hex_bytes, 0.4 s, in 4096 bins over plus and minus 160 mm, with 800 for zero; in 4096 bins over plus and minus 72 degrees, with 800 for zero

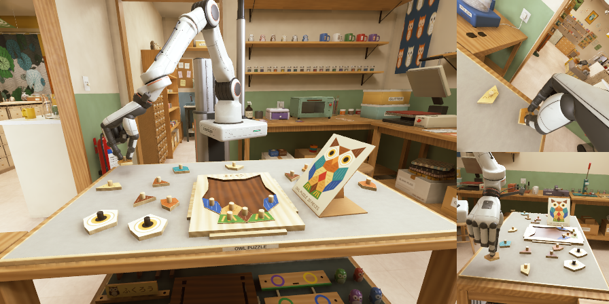R -381 212 729, -1 100 0, -99 -1 -14, 0, tips 21 49 177, 23 78 179, 9 62 93, -14 58 83, -30 58 75. Base. Camera 1119, 0 27 96, 100 1 0

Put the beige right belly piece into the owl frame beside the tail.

B274437A57FE805826FFF8008008008008008008008077EE7FA80C7F5800800800800800800
